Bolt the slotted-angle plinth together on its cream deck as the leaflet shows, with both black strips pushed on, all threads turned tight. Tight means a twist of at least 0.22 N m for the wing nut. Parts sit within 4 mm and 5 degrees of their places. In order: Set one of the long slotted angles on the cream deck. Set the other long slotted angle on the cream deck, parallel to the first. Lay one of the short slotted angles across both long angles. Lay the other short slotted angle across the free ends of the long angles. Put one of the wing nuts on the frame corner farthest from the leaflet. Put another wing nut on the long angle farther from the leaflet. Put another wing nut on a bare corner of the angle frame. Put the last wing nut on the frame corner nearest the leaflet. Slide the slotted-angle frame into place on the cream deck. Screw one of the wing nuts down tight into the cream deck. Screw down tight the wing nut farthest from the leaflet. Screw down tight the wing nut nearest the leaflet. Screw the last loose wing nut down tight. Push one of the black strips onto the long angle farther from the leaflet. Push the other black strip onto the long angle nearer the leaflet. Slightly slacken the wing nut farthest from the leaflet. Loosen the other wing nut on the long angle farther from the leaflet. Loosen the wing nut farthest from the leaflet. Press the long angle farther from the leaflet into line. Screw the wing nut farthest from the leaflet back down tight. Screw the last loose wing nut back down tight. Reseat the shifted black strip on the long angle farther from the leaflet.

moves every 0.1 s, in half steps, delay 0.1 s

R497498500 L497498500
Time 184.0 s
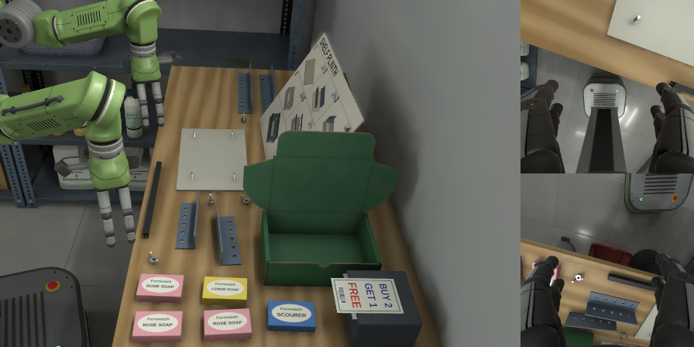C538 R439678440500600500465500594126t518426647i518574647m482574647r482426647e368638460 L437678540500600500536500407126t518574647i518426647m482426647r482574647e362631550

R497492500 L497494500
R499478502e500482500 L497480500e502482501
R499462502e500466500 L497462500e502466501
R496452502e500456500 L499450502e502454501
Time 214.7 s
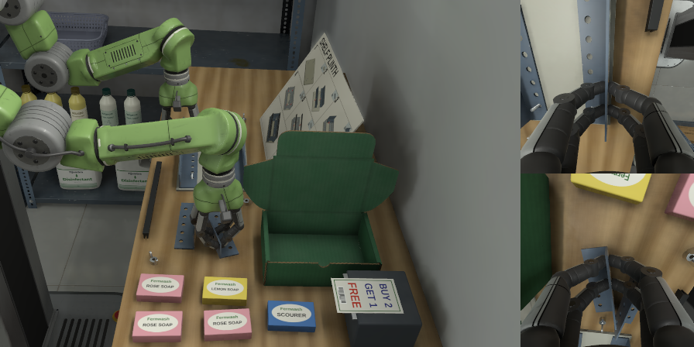C538 R489691440500600500404500473000t518495645i518507646m482511643r482498644e412632436 L460690530506600498400506492000t518505646i518493647m482493646r482505646e383650534

R500458497 L497500500500500500500t500491496i500514494m500513494r500488495
R505438478 L497498500t500501500i500499500m500500501r500500501
R512428453 Lt500501500m500499500r500501500
R525432423 L498498499t500502499i500499499m500499499r500502499
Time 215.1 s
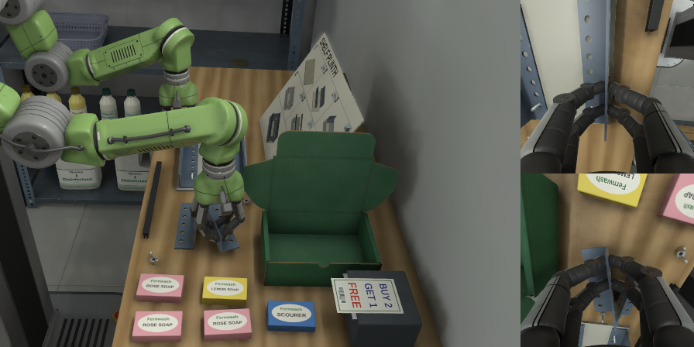C538 R490684439500600500404500473000t518495645i518507646m482510643r482498644e413629436 L460690530506600498400506492000t518506646i518492648m482492647r482506646e383650534

R536446403 L498498499t500502499i500499499m500499499r500502499
R537458402 L500496500t500505499i500496499m500496499r500505499
R533462414 L500492500t500511501i500489500m500489500r500511501
R524470435r500528481 L497474500t500513501i500487500m500487500r500513501
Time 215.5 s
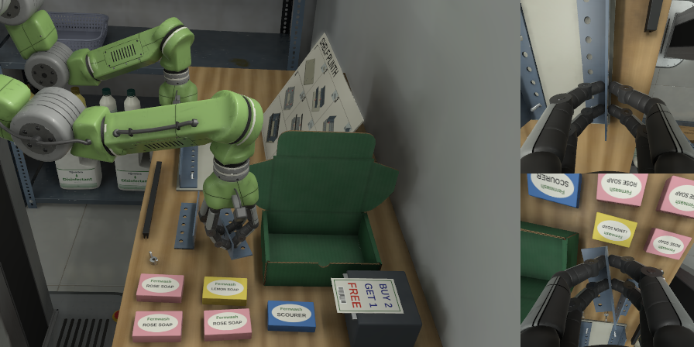C538 R496672421500600500404500473000t518495645i518507646m482510643r482498644e421623431 L460689530506600498400505492004t518509645i518489647m482490646r482509646e383650534

R516478457 L497456498500504500500i500491500
R506488479 L500442487498520499500t500505500m500495500r500506500
R499494494 L506442474498538499500
L508462461497556500500
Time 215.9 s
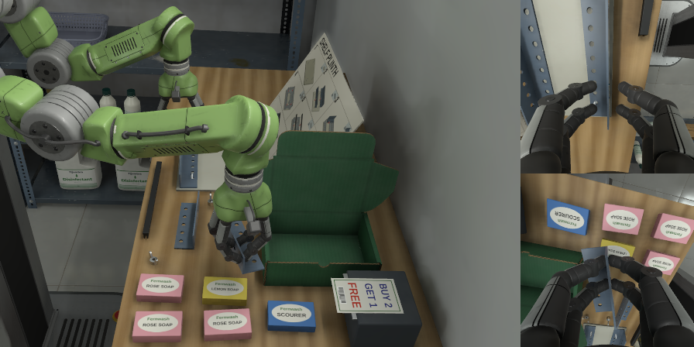C538 R501668410500600500404500473000t518495645i518507646m482510643r482498644e426619427 L461681529506600497400506498028t518522646i518478647m482477646r482522647e385647534

L511486450496570499500
L512498446495576496500
L514498444495576493500
L514498444493576492500
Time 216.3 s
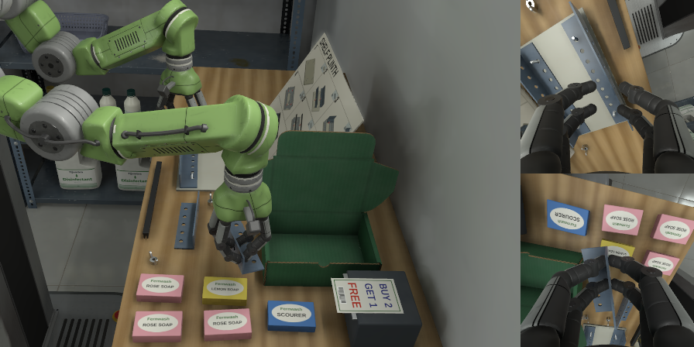C538 R501668410500600500404500473000t518495645i518507646m482510643r482498644e426619427 L463676519504600493410507544029t518523646i518477647m482477646r482523646e389643534

L512498446493576492500
L511500448495574491500
Rm500471481r500527482 L511498448493574489500
L512498446493574489500
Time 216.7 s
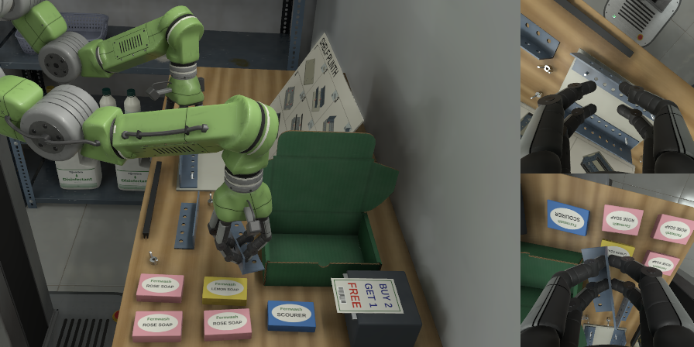C538 R501668410500600499404500473000t518495645i518507646m482510643r482498644e426619427 L466676507504599487447513584029t518523646i518477647m482477646r482523646e394643533

L512498446494576488500
L512500446493574487500
L512498446492574484500
L512498446492574484500
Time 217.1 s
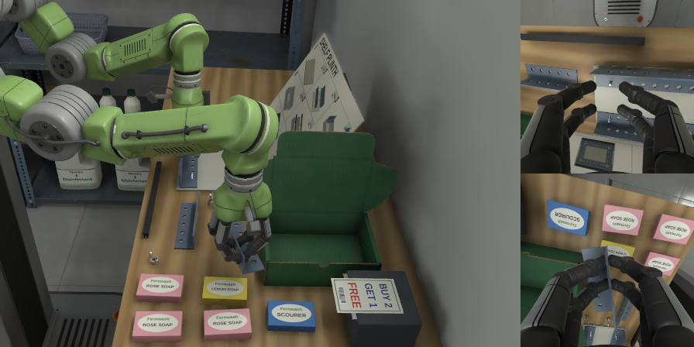C538 R501668410500600499404500473000t518495645i518507646m482510643r482498644e426619428 L469676496503598482494519598029t518523646i518477647m482477646r482523646e399642530

L511498448494574482500
L511498448494572482500
L511500448492572481500
L514498447492572481500
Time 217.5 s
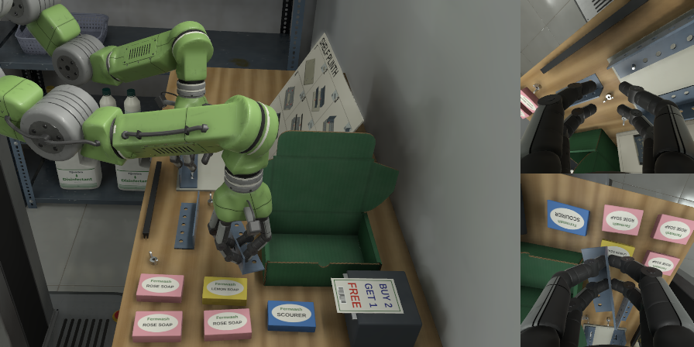C538 R501668410500600499404500473000t518495645i518507646m482510643r482498644e426619428 L472676483502597475553520582029t518523646i518477647m482477646r482523646e404642528

Rt500525484i500461471r500527483 L512498446492572478500
L512498446493572477500
L511500448493570477500
L509510456492562478500
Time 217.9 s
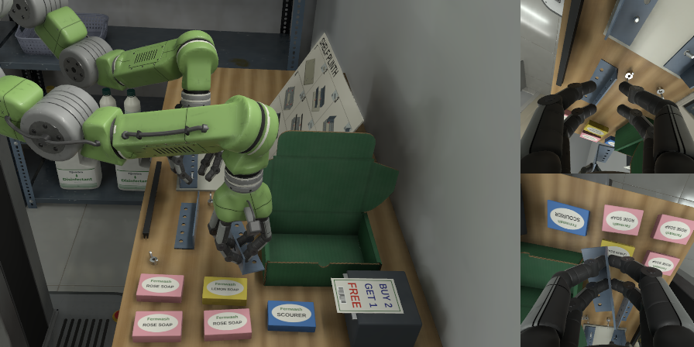C538 R501668410500600499404500473000t518495645i518507646m482510643r482497644e426619428 L475676471501595469590512542029t518523646i518477647m482477646r482523646e409641524

L507522465494550482500
L503532480496532489500
L501534493498514493500
L497524500
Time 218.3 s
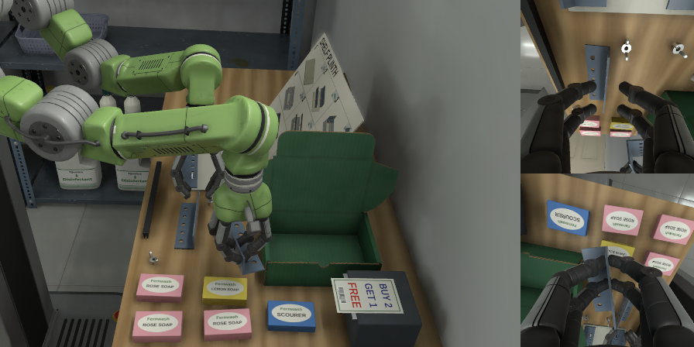C538 R501668410500600500404500473000t518495645i518507646m482510643r482497644e426619428 L477680463501594465600502508029t518523646i518477647m482477646r482523646e412641521

hold
hold
Rm500470481r500526484
L499498502
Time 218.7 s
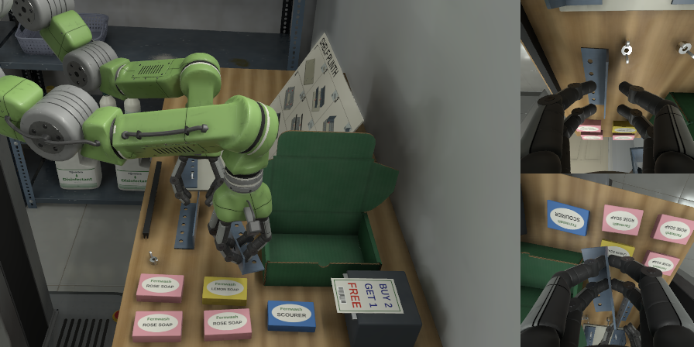C538 R501668410500600500404500473000t518495645i518507646m482510643r482497644e426619428 L477684462501594465600500504029t518523646i518477647m482477646r482523646e411642522

hold
R498498503
L498498503
hold
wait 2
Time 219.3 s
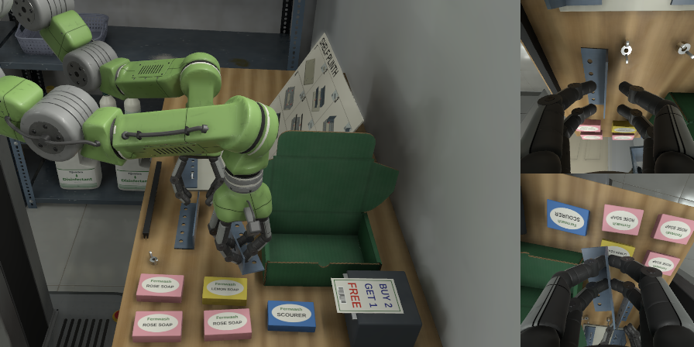C538 R501668410500600500404500473000t518495645i518507646m482510643r482497645e426619428 L477684463501594465600500505029t518523646i518477647m482477646r482523646e411642522

L496502502498502499500t500495500i500505500m500504500r500495500
L496506502498504499500
L493512502i500505500m500504500
L494516501500502500500t500496500i500505500m500504500r500495500
L496520502500502500500t500496500i500505500m500504500r500495500
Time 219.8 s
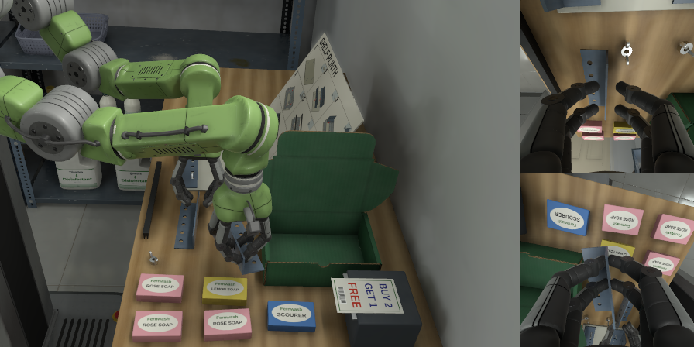C538 R501668410500600500404500473000t518495645i518507646m482510643r482497645e426619428 L477685463501593464600500503020t518518646i518482647m482481646r482519646e410643522

L498518503t500496500i500505500m500504500r500495500
L498516503t500496500i500505500m500504500r500495500
L497512500t500496500i500505500m500504500r500495500
L497508500t500496500i500505500m500504500r500495500
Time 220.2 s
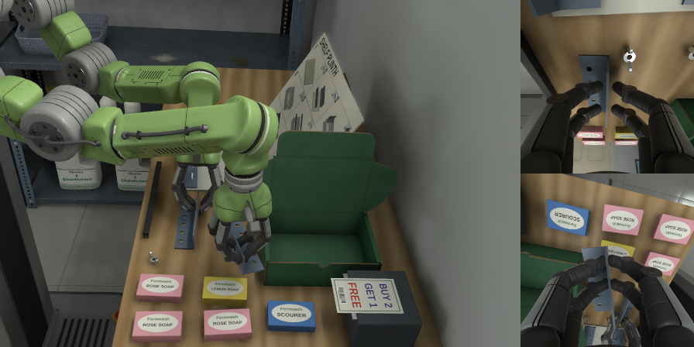C538 R501668410500600500404500473000t518495645i518507646m482510643r482497645e426619428 L477689463501593464600500502010t518513646i518487647m482485646r482513647e410643522

L499504502t500496500i500506500m500504500r500495500
L498502503t500496500i500506500m500504500r500495500
L498502503t500496500i500501499m500505500r500495500
Lt500501500i500500499m500505500r500500499
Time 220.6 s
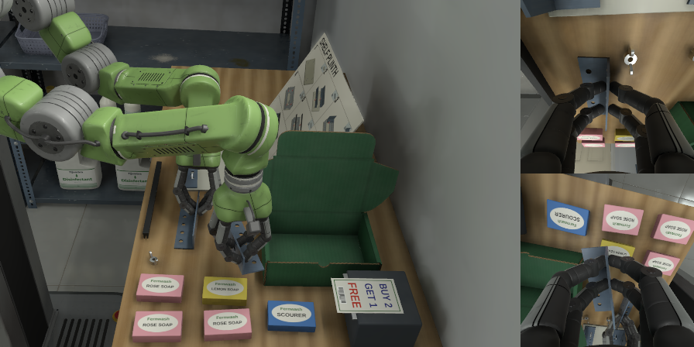C538 R501668410500600500404500473000t518495645i518507646m482510643r482497645e426619428 L477691463501593464600500502001t518509647i518492648m482490646r482508647e410644523

Lt500501500m500502500
Ri500461470r499526485 Lt500489495i500519492m500515493r500484492
Lt500478488i500532481m500528482r500469482
L499496502t500471482i500540472m500537473r500460472
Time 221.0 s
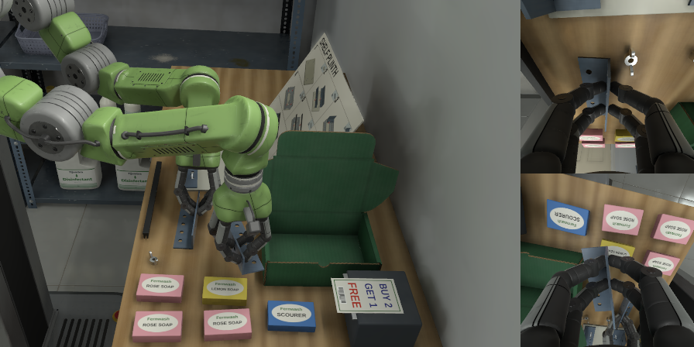C538 R501668410500600500404500473000t518495645i518507646m482510643r482497645e426619428 L477691463501593464600500502000t518508647i518493646m482492647r482507646e409644523

L499480502
L499460504t500473483r500463473
L501442524
R495496506 L507434549503500500500
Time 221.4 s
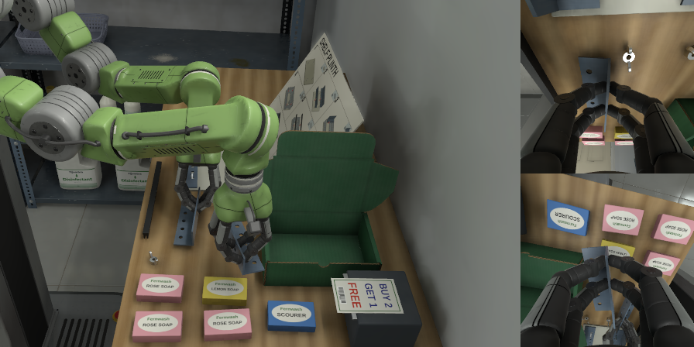C538 R501668410500600500404500473000t518495645i518507646m482510643r482497645e426619428 L477688463501593464600500502000t518506646i518494646m482493646r482505645e410643522

R487496523500508500500 L515444581507500501500
R478496544500516500500 L519460605509502502500
R464496571500526500500 L521468619509500502500
R453494591501534498500 L521470621510500500500
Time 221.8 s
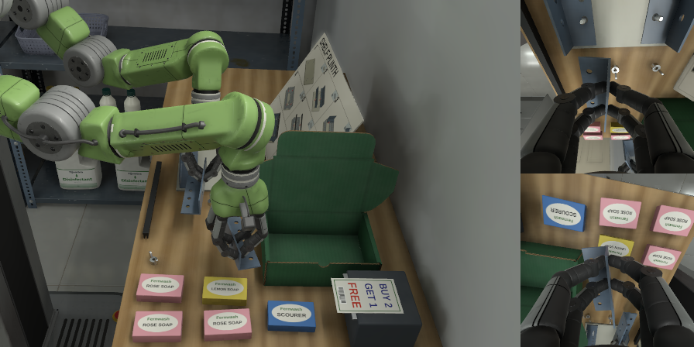C538 R499668414500600499402500478000t518495645i518507646m482510643r482497645e424620429 L480677478501595468600500502000t518506646i518494646m482493646r482505645e410640525

R445496604503538500500 L519470620510500500500
R444496609502542501500 L521470619510500500500
R449498613502544501500 L522470617510500500500
R456498616503546500500 L522470617510500500500
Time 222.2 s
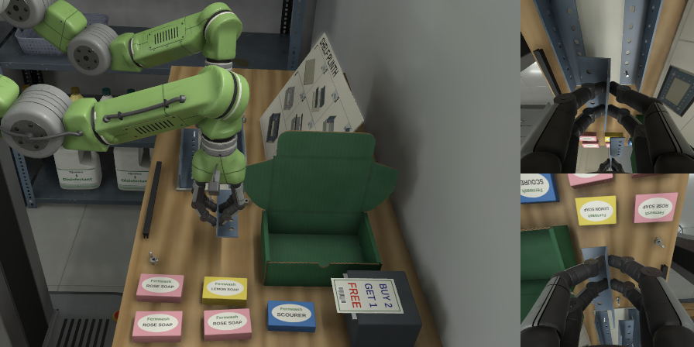C538 R489668435501600499400501505000t518495645i518507646m482510643r482497645e413624435 L485671503501597474600500502000t518506646i518494646m482493646r482505645e412635530

R465500618503548500500 L523470618512500502500
R472500621502550501500 L523470618512500502500
R481500623503552500500e516504528 L522470617511500499500e524450527
R488500624503552500500 L521470619511500499500
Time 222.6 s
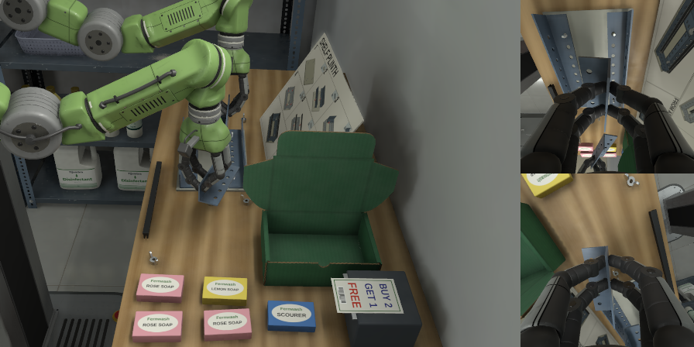C538 R481668460501600499408501539000t518495645i518507646m482510643r482497645e410628439 L490665527500598481600500502000t518506646i518494646m482493646r482505645e416627535

R493500625503554500500 L521470619511500499500
R496502624503554500500 L520472616510500500500
R497500623502554497500 L522468617510500500500
R497500623502554497500 L522468617510500500500
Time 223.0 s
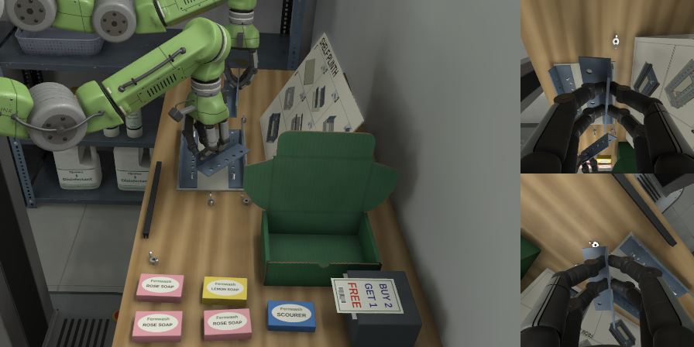C538 R480669486501600499430501571000t518495645i518507646m482510643r482497645e416629448 L495660552500599487600500502000t518506646i518494646m482493646r482505645e422618542

R497500623504556498500 L520468616511500499500
R498498624504556498500 L520468613511500499500
R497498623502554497500 L517472601510500500500
R496500620502552497500e533478580 L514474585508500499500
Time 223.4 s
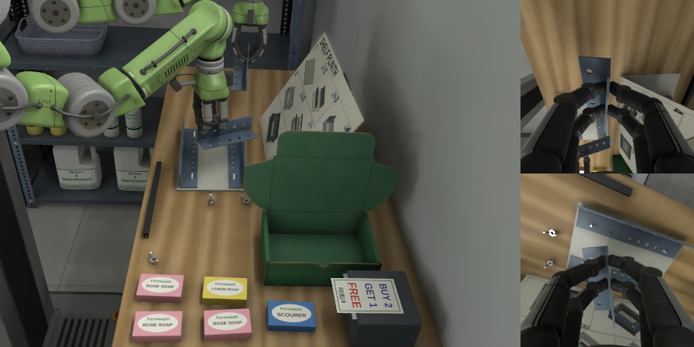C538 R480670512501600498463502593000t518495645i518507646m482510643r482497645e425630463 L500654577500600494600500502000t518506646i518494646m482493646r482505645e431611551

R497510603504546498500e525478568 L510480562508500499500
R498520580504538498500e512490533 L506484541e517484521
R497530546504522498500e509500530 L502488517e508486512
R498530519501510498500 L499490502
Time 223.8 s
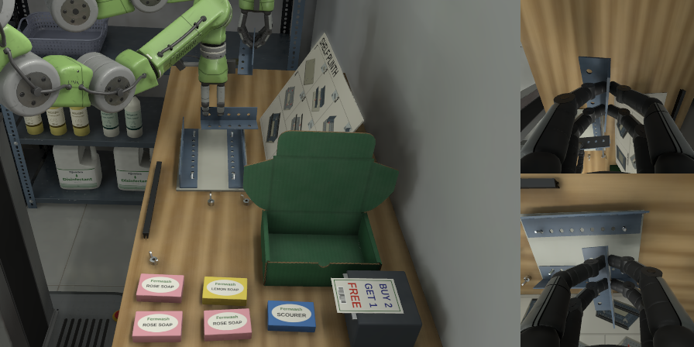C538 R479673534501600498496502600000t518495645i518507646m482510643r482497645e430627477 L503651592500600499600500502000t518506646i518494646m482493646r482505645e436606558

R499520502
hold
hold
hold
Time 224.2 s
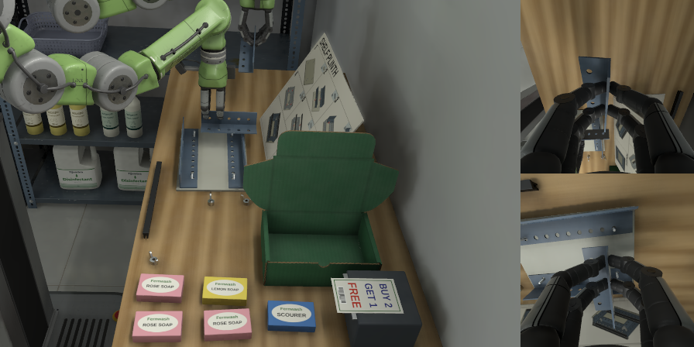C538 R479678536501600498500502600000t518495645i518507646m482510643r482497645e430628478 L503650593500600499600500502000t518506646i518494646m482493646r482505645e436605558

R498498499501500498500
hold
hold
L495496493
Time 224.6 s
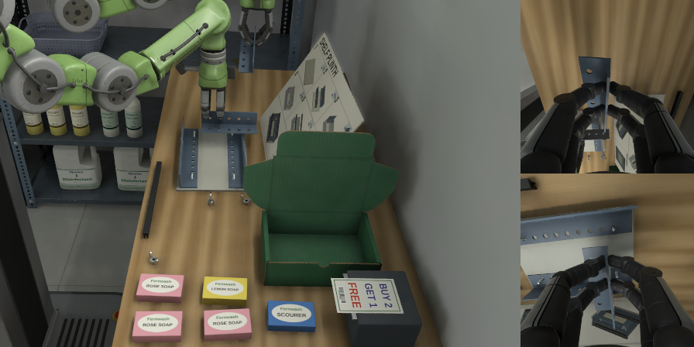C538 R480678537502600499500501600000t518495645i518507646m482510643r482497645e430628478 L503650593500600499600500502000t518506646i518494646m482493646r482505645e436606558

Rt501525483i499461470m499471480r499525484
hold
R497496498 Li500539471m500536475r500463474
hold
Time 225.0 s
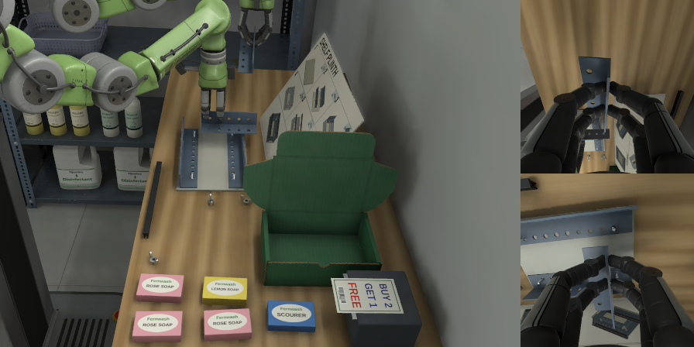C538 R480678537502600499500501600000t519495645i518507646m482510643r482497645e430628478 L503650593500600499600500502000t518506646i518494646m482493646r482505645e436606558

R490496503
R479498514498500499500
R466498527497498498500
R458500533
R455504534498500496500
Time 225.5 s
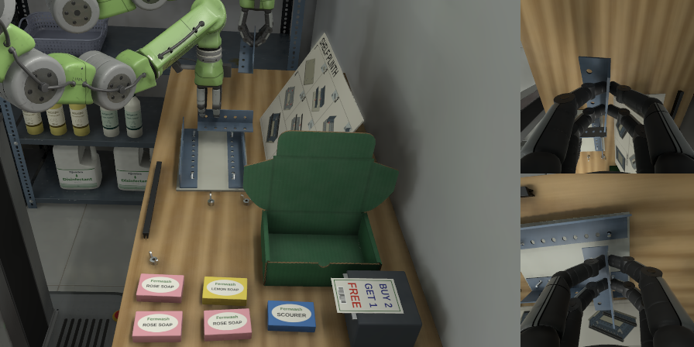C538 R476678540502600497500503600000t519495645i518507646m482510643r482497645e428628480 L503650593500600499600500502000t518506646i518494646m482493646r482505646e436606558

R463516527
R475526516498500499500t500525484i499461470m499470480r499525485
R488530506
R497526500
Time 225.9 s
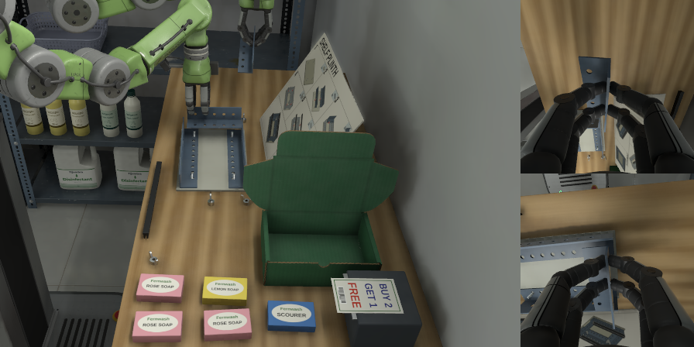C538 R469682546503600496500504600000t519495645i518507646m482510643r482497645e425628483 L503650593500600499600500502000t518506646i518494646m482493646r482505646e436606558

R497524498
R498520496
R497516498
R497512498
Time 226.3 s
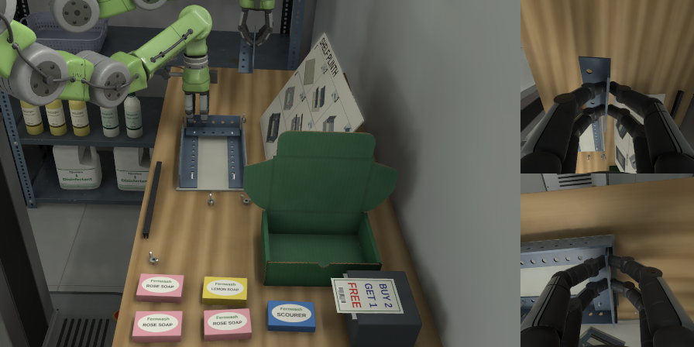C538 R469687546503600496500504600000t519495645i518507646m482510643r482497645e425630483 L503650593500600499600500502000t518506646i518494646m482493646r482505646e436606558

hold
hold
hold
Rt500515492i500476486m500482491r500514493
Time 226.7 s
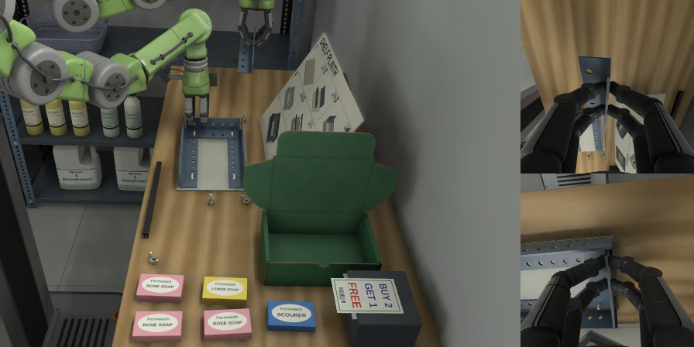C538 R469689546503600496500504600000t519495645i518507645m482510643r482497645e425630483 L503650593500600499600500502000t518506646i518494646m482493646r482505646e436606558

Rt500501499i500497499m500498499r500502499
Rt500499500i500501500m500501500r500499500
R498498496t500499500i500501500m500501500r500499500
Rt500499500i500501500m500501500r500499500
Rt500498500i500502500m500502500r500498500
R497496498t500492500i500508500m500508501r500489500
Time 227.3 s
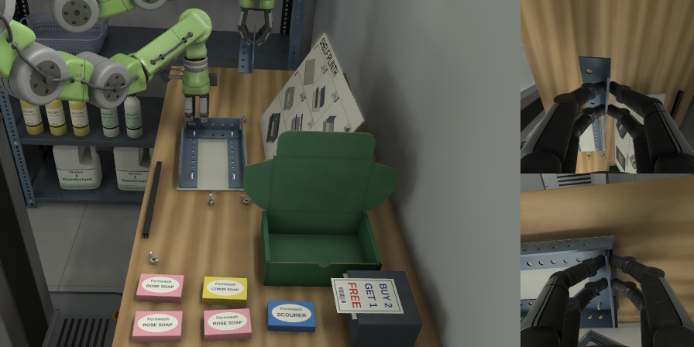C538 R469689546503600496500504600001t519492645i518509646m482512644r482494646e425630483 L503650593500600499600500502000t518506646i518494646m482493646r482505646e436606558

R497490498t500492501i500509500m500510502
R497472498i500506500m500507502r500491501
R499452492t500497501
R497438465500506500500m500499501
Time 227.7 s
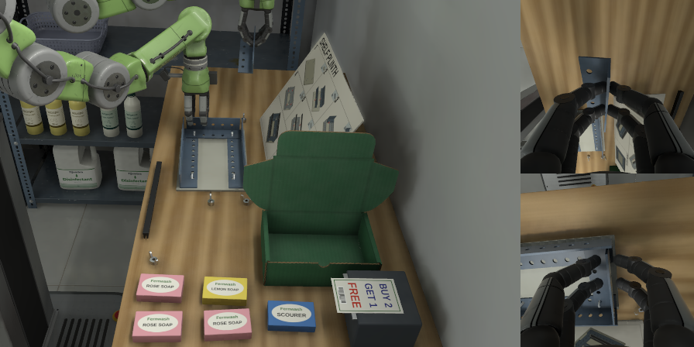C538 R469687546504600496500504600017t519484646i518517646m482521646r482485646e425630483 L503650593500600499600500502000t518506646i518494646m482493646r482505646e436606558

R497436433502512501500m500497500
R494454401502518501500m500496500
R494474380502520501500 L496496492
R494486370502522501500 L496500476502508501500
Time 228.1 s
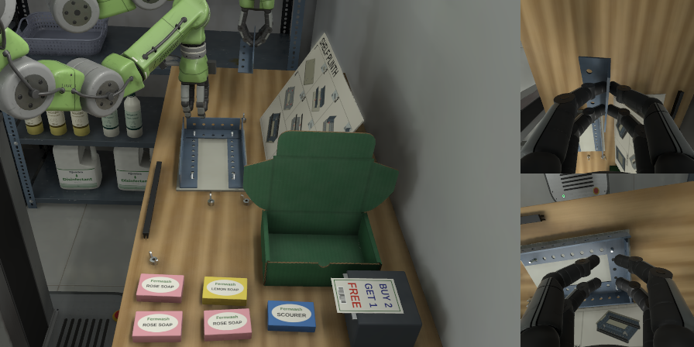C538 R468675535503600497507502600018t519483647i518517646m482519646r482483646e423632474 L503650593500600499600500502000t518506646i518494646m482493646r482505646e436606558

R495488368499524502500 L494504457500516503500i500539470m500535476r500463473
R494490370499524502500 L491512431499524507500
R495490371499522502500 L490518410497532510500
R495490371499522502500 L489522394498536512500
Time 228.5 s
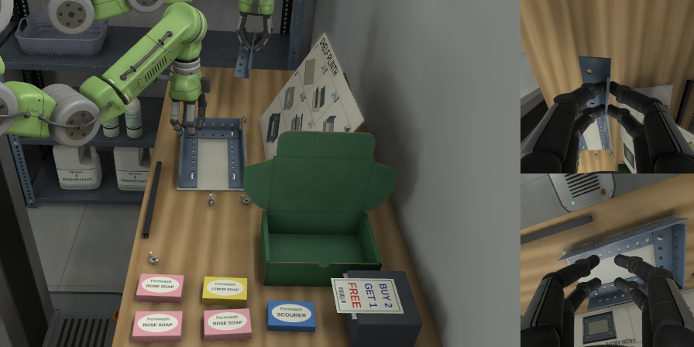C538 R467672508503600499523500597018t519483647i518517646m482517646r482483647e415636456 L502652585498600500600502491000t518506646i518494646m482493646r482505646e435606554

R495488368499524502500 L489522389496540512500
R495488368500524503500 L489522386496542512500
R494492373500522503500 L489522386493542512500
R494502385499520502500 L489524386493544512500
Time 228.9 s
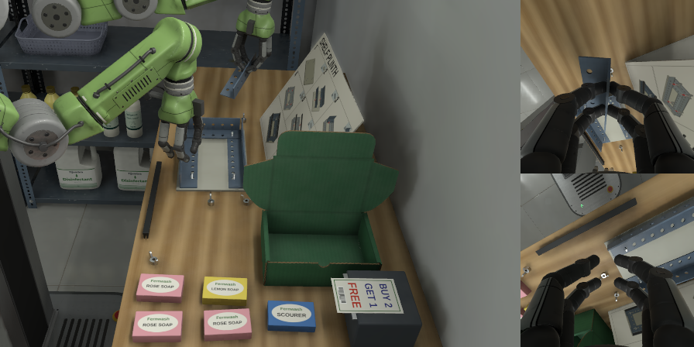C538 R466670481501600500539499592018t519483647i518517646m482517646r482483647e405635442 L500657562489599500592510463000t518506646i518494646m482493646r482505646e433607544

R495514407499516502500 L487524388490548513500
R496530441499510502500 L487522388488552511500
R498538470497506500500e492512497 L488520390487554513500e513504462
R497526490 L489520389484556513500
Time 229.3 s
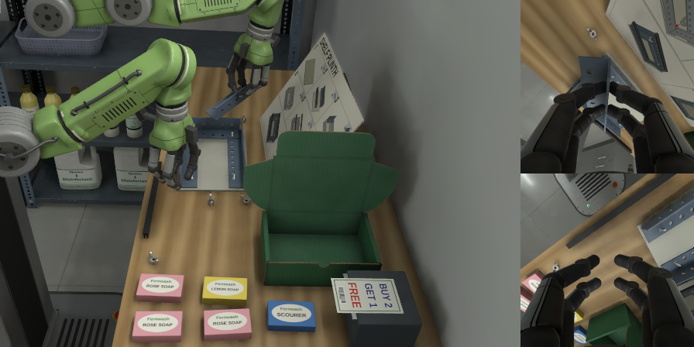C538 R466671463501600501548499587018t519483647i518517646m482517646r482483647e398637436 L497662541481598500576515437000t518506646i518494646m482493646r482505646e433607535

L487520388483558512500
Re500498500 L484520388483558512500e521504458
L484522392481556511500
L487530410483546509500
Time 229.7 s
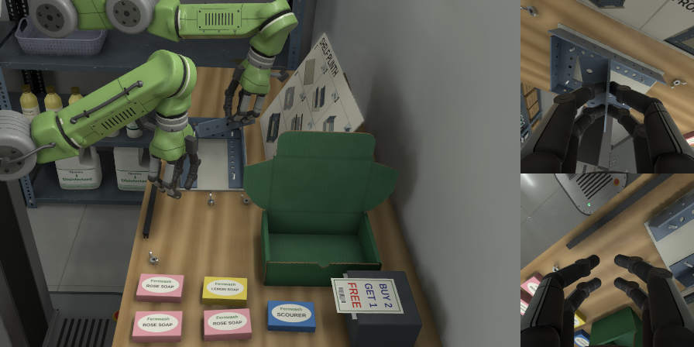C538 R466676461500600500550500587018t519483647i518517646m482517646r482483647e397638436 L495667514470595500537512408000t518506646i518494646m482493646r482505646e437608526

L491538434487534507500
L495540465491520505500
L497534488
L499520502
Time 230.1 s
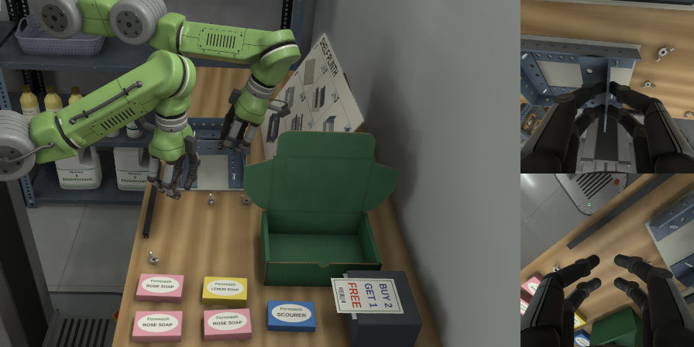C538 R466676460500600500550500587018t519483647i518517646m482517646r482483647e396638436 L492675499464593500510504401000t518506646i518494646m482493646r482505646e440611520

hold
L498498503
hold
hold
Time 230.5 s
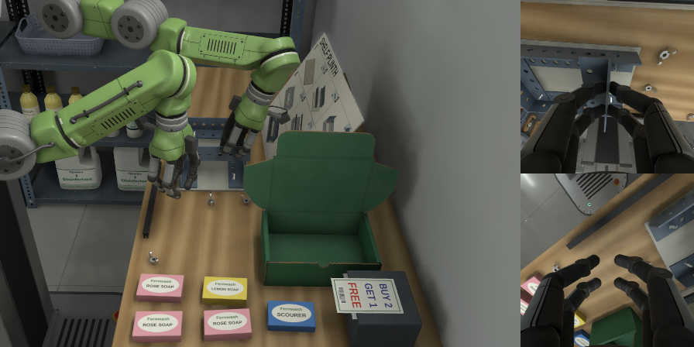C538 R466676461500600500550500587018t519483647i518517646m482517646r482483647e396638436 L493678499464593499510503401000t518506646i518494646m482493646r482505646e440613520

hold
R500500500 L499498502
hold
L498498503
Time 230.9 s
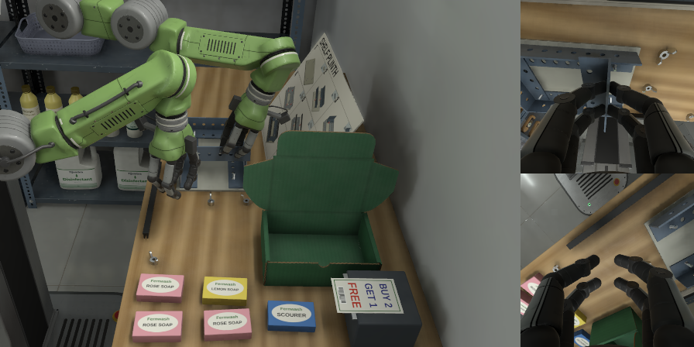C538 R466676460500600500550500587018t519483647i518517646m482517646r482483647e397638436 L493678499464593499511503401000t518506646i518494646m482493646r482505646e440613520

hold
hold
hold
L494498485
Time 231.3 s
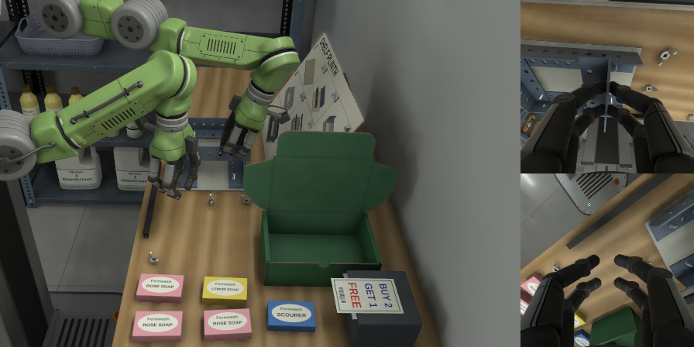C538 R466676460500600500550500587018t519483647i518517646m482517646r482483647e397638436 L493678500464593499511503401000t518506646i518494646m482493646r482505646e440613520

L488500470
L482500458502502501500
L482502455
L486516466
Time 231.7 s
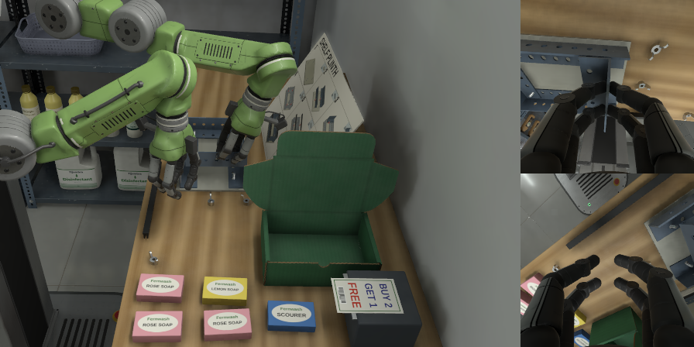C538 R466676460500600500550500587018t519483647i518517646m482517646r482483647e397638436 L491679494464593500510504401000t518506646i518494646m482493646r482505646e440613518

L492530481
L497530495
L498522499
L499518502
